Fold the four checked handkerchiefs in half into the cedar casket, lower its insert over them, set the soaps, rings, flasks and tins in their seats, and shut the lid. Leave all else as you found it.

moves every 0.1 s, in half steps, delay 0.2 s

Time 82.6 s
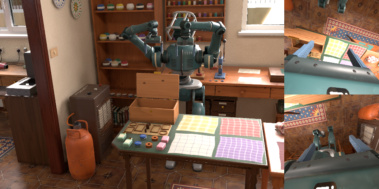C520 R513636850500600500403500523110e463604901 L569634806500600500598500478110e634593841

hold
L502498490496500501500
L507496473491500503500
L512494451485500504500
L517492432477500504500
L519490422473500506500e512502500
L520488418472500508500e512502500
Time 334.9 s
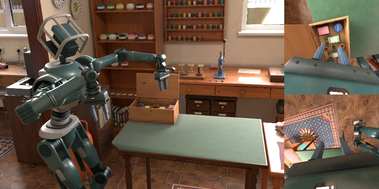C520 R443652589517598495405517526049e373624557 L526683772507600495436500423041e453626803

L484440536499478506500
L481432541499474508500
L482428548496472510500
L483432554496474510494
L482442562494478509500
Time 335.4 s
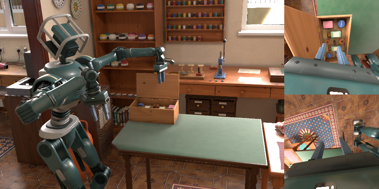C520 R443652589517598495405517526049e373624557 L523670780503600494450497414035e451624805

L482450570492480509500
L485464575492482509500
L489476575492484509500
L493494566493490505500
L497508552496494501500
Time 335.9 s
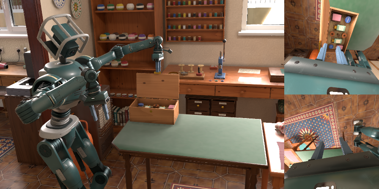C520 R443652589517598495405517526049e373624557 L519656797497599488468487406029e448621806

L499510532498496502500
hold
hold
hold
L498514498500500500497
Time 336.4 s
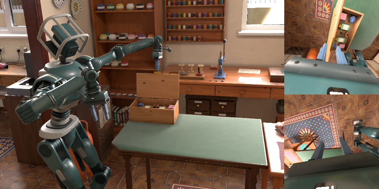C520 R443652589517598495405517526049e373624557 L518657807495599484473483405029e449621806

L497528495
L497532495500500500497
L499524496
L500512498500500500497
hold
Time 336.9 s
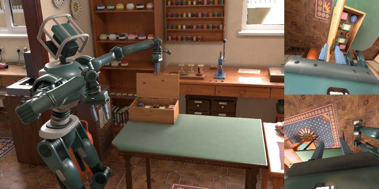C520 R443652589517598495405517526049e373624557 L517662806495599484473483405023e447623807

hold
hold
L500500500502500498497
L500500498505500497500
L497498493509500497497
L496496485511500498500e487494506
